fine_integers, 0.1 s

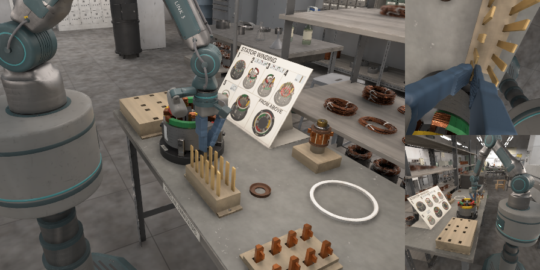R 313 -394 106, -1 1 -100, -94 34 1, 3. Base. Camera -292 -941 567, 65 60 -46, 68 -74 0
31291,-39382,10580,18069,-25637,-190,288,0,0,0

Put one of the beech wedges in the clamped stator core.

31308,-39400,13125,18066,-25628,-194,0,6,26,1
